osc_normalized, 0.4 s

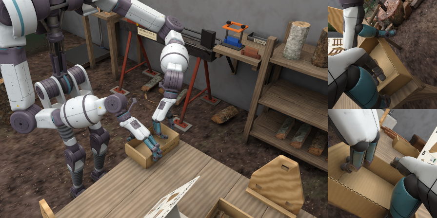R 568 -27 822, 13 -1 -99, 99 -7 13, 119, tips 21 -39 135, 30 156 134, 5 152 138. L 589 117 849, 31 11 -94, 4 99 13, 36, tips 21 -31 153, 30 -89 155, 6 -85 154. Base. Camera 1210 -672 1772, -50 61 -62, 77 64 1

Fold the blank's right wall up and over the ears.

[0.000, 0.000, 0.000, 0.000, 0.000, 0.000, -1.00, 0.000, 0.000, 0.000, 0.000, 0.000, 0.000, 0.000, 0.000, 0.000, -0.068, 0.013, -0.070, 0.259, -0.024, 0.001, 0.43, 0.000, 0.000, 0.000, -0.003, 0.017, 0.001, 0.000, 0.000, 0.000, 0.000, 0.000, 0.000]
